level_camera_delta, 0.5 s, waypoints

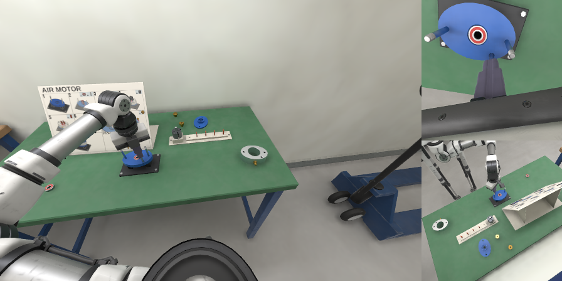R -279 447 397, -1 100 0, 84 0 55, 0. Camera 548, 0 68 73, 100 0 0

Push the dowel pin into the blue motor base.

R500524500499500499500
